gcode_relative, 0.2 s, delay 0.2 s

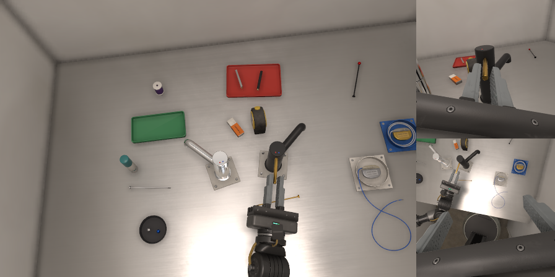R 475 -24 600, 33 19 -93, 50 -86 0, 110. L 566 237 123, 100 -8 0, -8 -95 -32, 16. Base. Camera 341 313 976, 36 10 -93, 6 -99 -9

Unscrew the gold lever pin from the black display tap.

T2 G91 G1 X0.0 Y0.0 Z0.0 A0.2 B0.1 C0.0 S0.0
